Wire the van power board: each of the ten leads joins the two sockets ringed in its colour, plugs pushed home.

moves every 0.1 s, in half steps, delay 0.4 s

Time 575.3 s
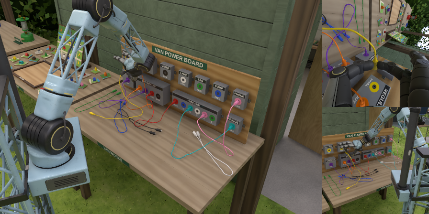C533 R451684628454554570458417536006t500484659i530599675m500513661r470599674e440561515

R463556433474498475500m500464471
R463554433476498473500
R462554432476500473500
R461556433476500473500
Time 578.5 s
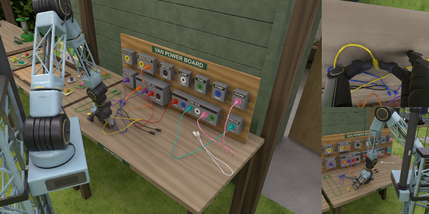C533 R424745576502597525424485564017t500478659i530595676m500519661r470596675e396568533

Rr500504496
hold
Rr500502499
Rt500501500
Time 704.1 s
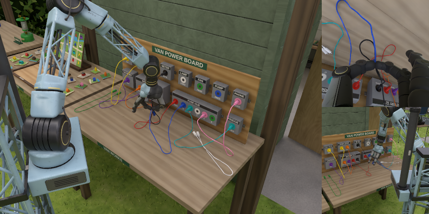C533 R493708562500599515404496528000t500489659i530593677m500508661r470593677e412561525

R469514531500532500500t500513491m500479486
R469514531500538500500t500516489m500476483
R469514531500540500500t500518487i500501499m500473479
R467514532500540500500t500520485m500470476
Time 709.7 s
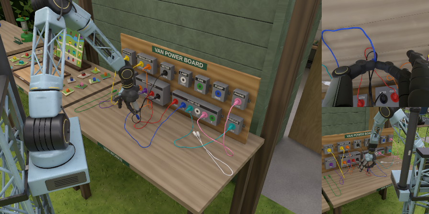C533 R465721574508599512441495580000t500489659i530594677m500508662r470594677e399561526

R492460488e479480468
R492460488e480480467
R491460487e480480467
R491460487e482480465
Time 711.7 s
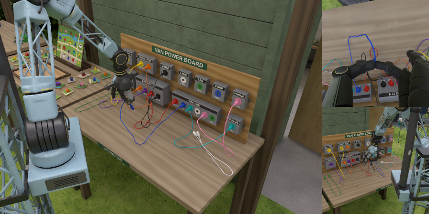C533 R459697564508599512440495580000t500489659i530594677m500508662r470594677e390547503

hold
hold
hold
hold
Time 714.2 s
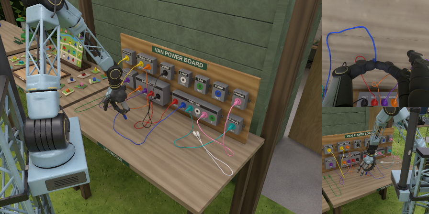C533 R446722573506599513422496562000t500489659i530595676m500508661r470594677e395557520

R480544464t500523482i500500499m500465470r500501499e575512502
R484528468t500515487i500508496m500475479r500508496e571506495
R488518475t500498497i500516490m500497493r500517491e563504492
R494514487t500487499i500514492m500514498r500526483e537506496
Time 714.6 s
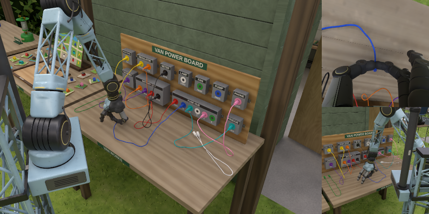C533 R442738570504599513414497551000t500489659i530595677m500508661r470594677e409563527

R497504494t500485500i500520486m500517499r500522485e503502500
R500484500t500485500m500518501e459490500
R503466506501500499500t500492500i500512490m500508501r500507494e435480491
R513460523507500499500t500498500i500504496m500502501e460478483
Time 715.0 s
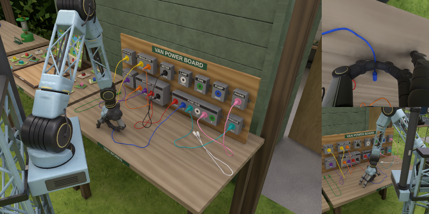C533 R439745564503599514414495550000t500488659i530604671m500508661r470601673e424564526

R522466539511500498500i500501499m500499501e502484479
R528478545511500498500i500501499e535492482
R524490541510500499500i500503497m500499500e560500483
R520496533510500499500i500503497e560502486
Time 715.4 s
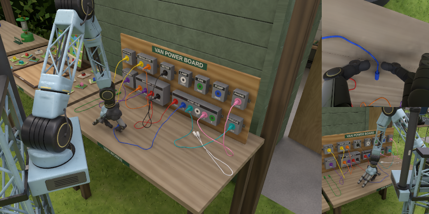C533 R439742564503599514414495550028t500474658i530624658m500525659r470623658e419562525

R519496526e537502490
R512494519504500499500e520502495
R507496510e510500496
Re506500497
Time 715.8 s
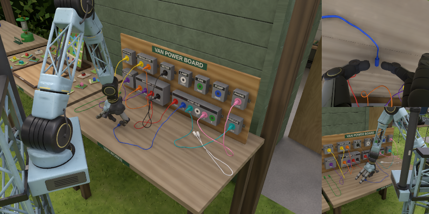C533 R443737573504598522414493550027t500474658i530623659m500524660r470624657e424560522

hold
hold
R494512500
R490522501499502499500
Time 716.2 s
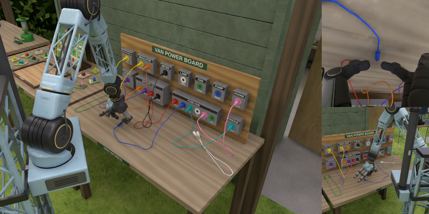C533 R446736577505597525414492550026t500474658i530623659m500524660r470624657e428561521

R489532502
R483534502499500499500
R494530500
R497524500
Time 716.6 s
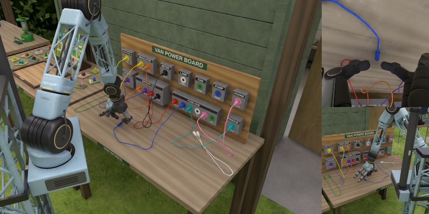C533 R445737577505597525414491550026t500474658i530623659m500524660r470624657e431562521

R499518501
R500514500
hold
hold
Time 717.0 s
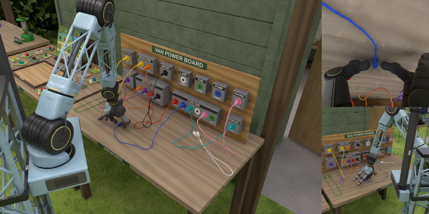C533 R443744577506597524414493550026t500474658i530623659m500524660r470624657e442567522

Rt500501502i500502498m500496500
Rt500503502m500495500
Rm500495500
Rt500503501m500495500
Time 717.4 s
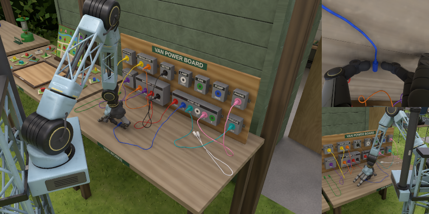C533 R443746577507597524414493550025t500476656i530623659m500524660r470624657e447570523

Rm500495500
Rt500502501m500495500
Rt500502501m500495500
Rt500503501m500495500
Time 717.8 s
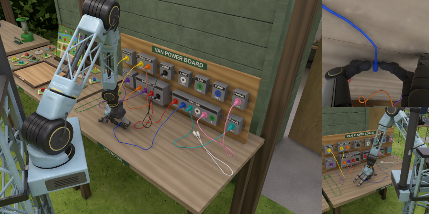C533 R443746577507597524414494550019t500477657i530622660m500520660r470624657e446570523

Rt500503501m500499500
Rt500501500i500502498m500496498r500499501
Rt500503499i500499501m500492496r500497503
Rt500505497i500495504m500489493r500494505
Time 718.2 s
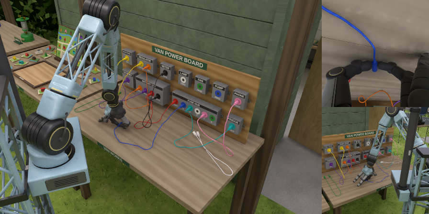C533 R443746577507597524414493550012t500479657i530622660m500515660r470624657e446570523

Rt500505498i500492506r500492506
Rt500506498i500491507m500489494r500492506
Rm500489495r500492506
Ri500492506r500492505
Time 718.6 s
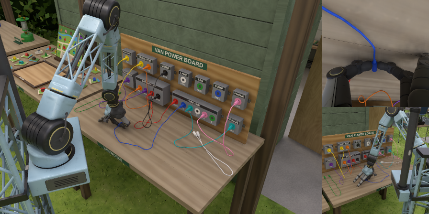C533 R443746577506597524414493550009t500480656i530621661m500513660r470623658e447570523

Ri500491506r500492505
R500496500t500511495i500494505m500481488r500493505
R500484500t500518490m500471478
R501474499500500497500t500521487i500492505m500468474r500494504
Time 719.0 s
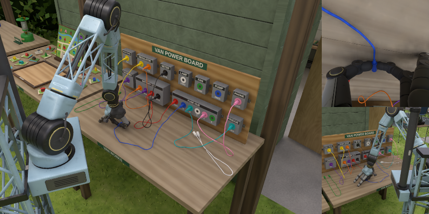C533 R443747577506597524414492550008t500481656i530617663m500512659r470615664e447570523

R499474499t500519489i500493505m500470478r500492505
R500478497t500516492i500492505m500474483r500491504e459478497
R500478497499500499500t500512494i500492505m500479487r500491504e446478500
R500478500t500510496i500497502m500482490r500492503e432478503
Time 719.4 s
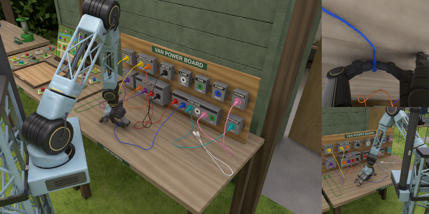C533 R443745577505597524414492550006t500481656i530612667m500511660r470606670e445569522

R498476504501500499500t500510495i500498501e422482506
R500476503i500501499r500498501e413482509
R499468501500500500500i500503498e412482502
R502458496i500501499r500501500e417478489
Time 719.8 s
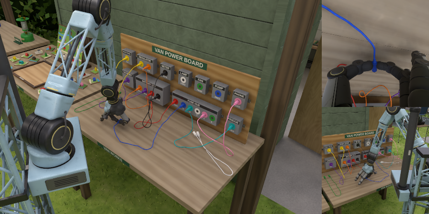C533 R443740577506597524414493550006t500482657i530603673m500512660r470596675e436564521

R503444494499502501500i500499500e423470475
R502442496501502501500t500511494i500498501m500480488r500501499e445470466
R513446494t500514493i500497501m500477485e469472460
R542436481503502506500t500516491i500497501m500474482r500501500e500466446
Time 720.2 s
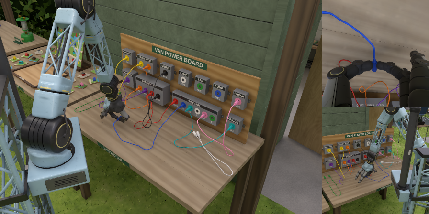C533 R443735578506597525414493550006t500482657i530603673m500512660r470593677e421560522

R571426468505504512500t500514492i500496502m500477485e521464437
R594438458508504515500t500515491i500496502m500474482e531476450
R601454457509504516500t500519488i500496502m500470477e541488468
R602464458511506517500t500521487m500467474e555496477
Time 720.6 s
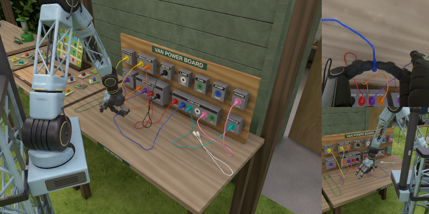C533 R444723577505597525414491550006t500482657i530602674m500512660r470593676e410554515

R607466454511506517500t500522486m500466473
R610466451511506517500t500519488i500498500m500468476r500499500
R608466453512506519500t500517489m500471479
R611468453512506519500i500498500r500499500
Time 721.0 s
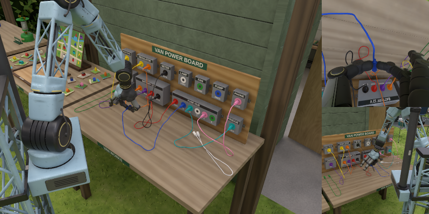C533 R461710569497595530417481552006t500482657i530597676m500512660r470595677e416548504

R613468451512506519500t500514491i500498501m500475483r500498501
R611468453512506516500t500515491i500499501m500474482r500499500
R610466451512506516500t500517489m500471479r500501500
R610466451513506518500t500519488i500501500m500468476
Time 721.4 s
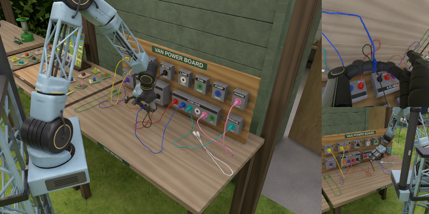C533 R484703559486591538423466553006t500483657i530594676m500512660r470594677e429549500

R610468451513504518500t500521485m500465472
R611468453513504518500t500521486i500501499
R611466453515506516500
R614468459513506515500
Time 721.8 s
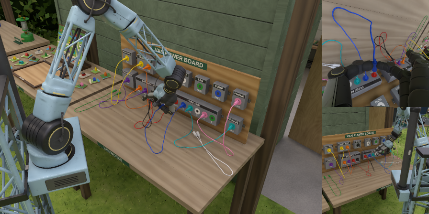C533 R507695548476585546430452553006t500483657i530593677m500512660r470592677e445553498

R615470471512506513500
R612476498509504510500
R604482522507502507500
R587490542
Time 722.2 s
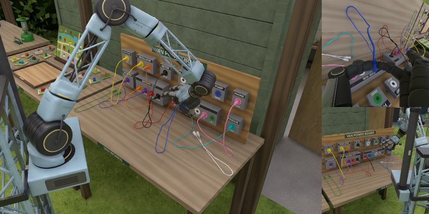C533 R530688538467577555439438550006t500483657i530593677m500512660r470594677e463562496

R570496553503502500500
R553498555
R540500550
R528500540
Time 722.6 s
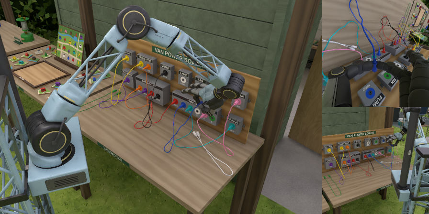C533 R554682536462570560446430547006t500483657i530594676m500512660r470594677e480574494

R520500531t500520486m500467474
R511500517t500518488m500469477r500499500
Rt500515491i500496502m500474482r500496501
Rt500512493i500494503m500478486r500495502
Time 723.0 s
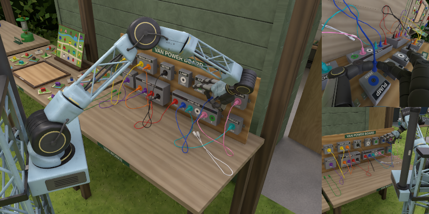C533 R566682545462569561447430547006t500483657i530594676m500512660r470594677e488583497

Rt500510494i500496502m500482489r500497501
R500498500i500501500r500501500
R504498502
R507498505499502501500i500504498r500503499
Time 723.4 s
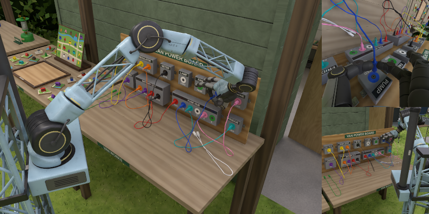C533 R569682549463569561447430547006t500483657i530593676m500512660r470593677e490586498

R511500506
R510498508r500502499
R508498506500502500500
R508498506
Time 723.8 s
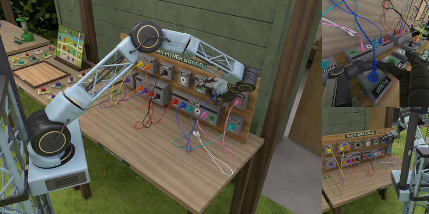C533 R569682550463569562447430547006t500482657i530591678m500512661r470591678e490586498

R508500506500502503500
R510500508500502503500
R508502509
R504502510
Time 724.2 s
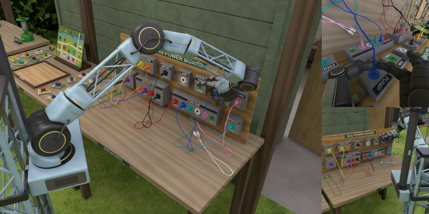C533 R571681551463570562448430548006t500482657i530593677m500512661r470593677e491588498

R502502509
R504502510
R505502509
R507500510
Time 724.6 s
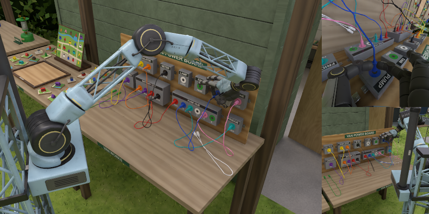C533 R573681553463569562449429549006t500482657i530594676m500512661r470594677e492590499

R509500510t500512493i500501500m500479487r500501499
R511502512t500515491m500476484
R511502515t500517490m500472481
R511502515t500519488m500469477
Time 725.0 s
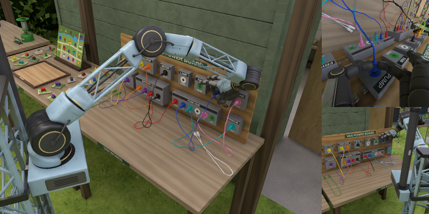C533 R574682554463569562449429549006t500482657i530594676m500512661r470594677e493591499

R512500513t500520487m500466473
R515500516t500521486m500465472
R501502501
hold
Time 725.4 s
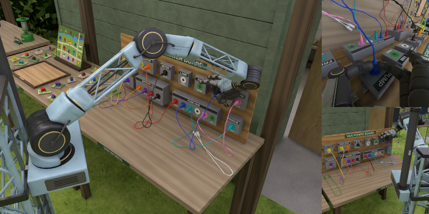C533 R575682556463569562449429549006t500482657i530595676m500512661r470594676e494592500

hold
hold
hold
hold
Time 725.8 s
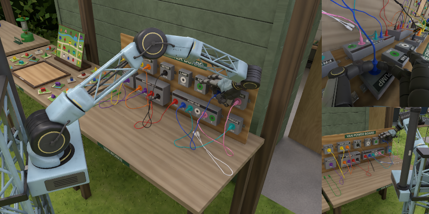C533 R575682556463569562449429549006t500483657i530595676m500512661r470595676e493592500

R501500501
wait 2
Rt500511494m500480488
R503500503t500500499m500499500
Rt500499500m500500501
Rt500499500m500501500
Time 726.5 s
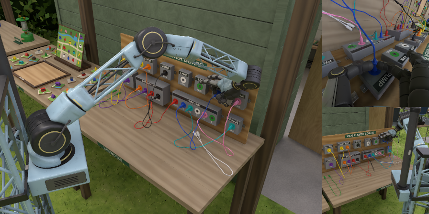C533 R575682556463569562449429549006t500483657i530595676m500512661r470595676e493592500

Rt500499500
R499502499t500499500m500500499
R485500484t500495500i500502499m500504499r500502499
R469498466t500494501i500515492m500506499r500514493
R456488440t500496501i500517491m500506499r500517491
R451476420t500499501i500520488m500502500r500520488
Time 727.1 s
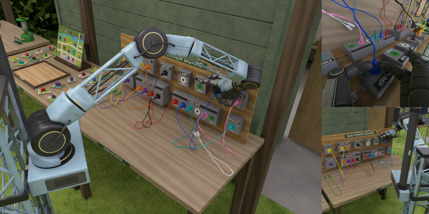C533 R576682556463569562449429549009t500481657i530595676m500514661r470595676e494593500

R458460406499498499500t500497500i500516489m500503500r500517488
R469454401494492497500t500497500i500512490m500504500r500513490
R495484399488482490500i500508493
R519526402481470482500t500499501m500502500r500504497
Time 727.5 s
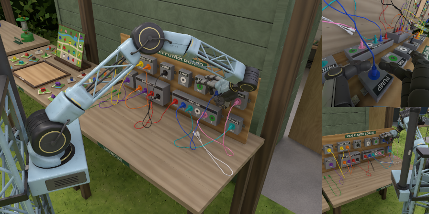C533 R570681550463569562449429549019t500477657i530606671m500519660r470605671e490586498

R538562414478460476500i500505496r500502498
R547580427477456472500t500503500m500498500r500501499
R550588433477454466500t500506500m500495500
R550590436479454465500m500495500
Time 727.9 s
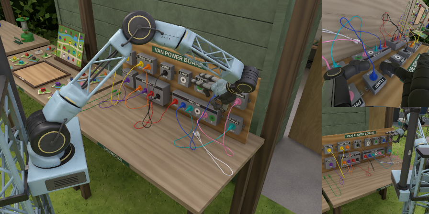C533 R564675529463573558444433548025t500474657i530620661m500523660r470622659e484576491

R550588433482456462500m500495500
R550590433486456461500t500501499m500496498r500503497
R548592437489458461500t500507495i500497503m500486492r500501499
R545596440492460461500t500501500i500500499m500499500r500504496
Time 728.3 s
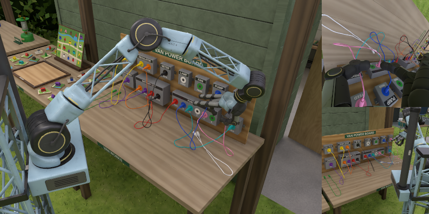C533 R573690512465587535419453536022t500476658i530624658m500522660r470621660e490584493

R538596449493468469500t500503499i500499501m500495499r500503497e517518489
R529592460495478477500t500498502i500502498m500507504e523524487
R520582474498488486500r500503497
R513570485m500505502r500503497
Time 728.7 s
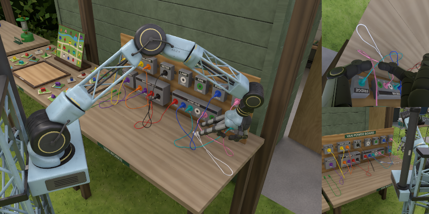C533 R583709498481596518403479510011t500480657i530624657m500515658r470620661e494590496

R506552495i500502498r500503497
R503536497r500506494
R499518499
hold
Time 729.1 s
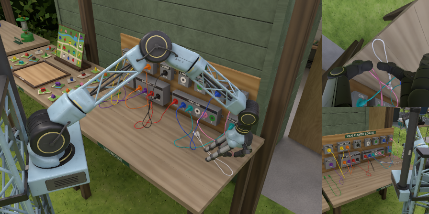C533 R590728490494599514400495492010t500481657i530624658m500515659r470619662e499595493

R501500499
hold
hold
hold
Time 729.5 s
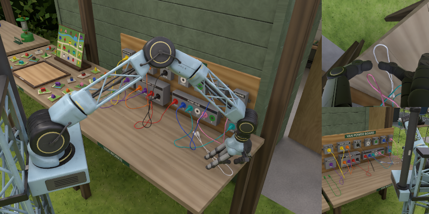C533 R590737489495599513400496492013t500481657i530623659m500517660r470618663e501600493

R500510500500502500500
R500522497500506500500
R502532496500508500500
R502534496500506500500
R500532497500504500500
R499526499
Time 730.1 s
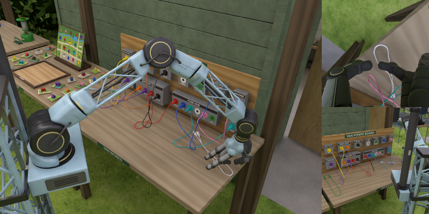C533 R590737489495599513400496493013t500481658i530623659m500517660r470619662e502600493

R499518499
R500514500
hold
R499504501t500500501
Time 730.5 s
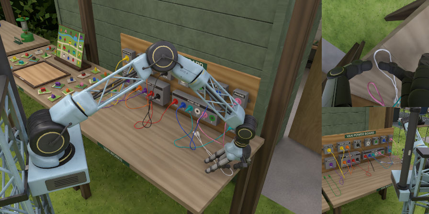C533 R591744488495599514400496497013t500481658i530623659m500517660r470619662e504604494

Rt500501501i500502498m500499500
Rt500504501m500496500
hold
Rm500496500
Rt500503501m500496501
